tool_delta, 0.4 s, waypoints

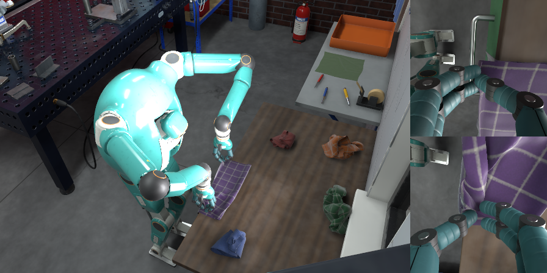R -57 1275 868, 1 100 0, 97 -1 -26, 3, tips 0 -10 145, 12 9 146, -12 10 146. L 32 1278 1144, 0 100 0, 90 0 -43, 0, tips 0 4 142, 12 -6 145, -12 -6 146. Base. Camera 2078, -3 70 71, 100 4 0

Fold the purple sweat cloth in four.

R502494500500500500520t500489501i500511500m500511501 L499494500500500500520t500516503i500486502m500487501 B500500500
